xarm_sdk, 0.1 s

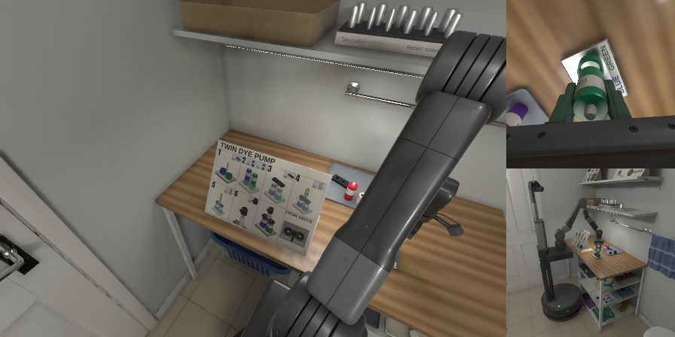R 477 -176 113, 0 0 -100, -95 33 0, 35. Base. Head 29 43. Camera -95 39 781, 64 35 -68, 48 -88 0
arm.set_servo_cartesian([476.5, -176.1, 113.5, 179.9, -0.1, -109.0])
arm.set_gripper_position(268)
base.move(0.0, 0.0, 0.0)
head.move(28.5, 42.9)

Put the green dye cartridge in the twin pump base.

arm.set_servo_cartesian([476.4, -176.3, 87.9, 180.2, -0.1, -109.0])
arm.set_gripper_position(158)
base.move(0.2, 0.2, 0.0)
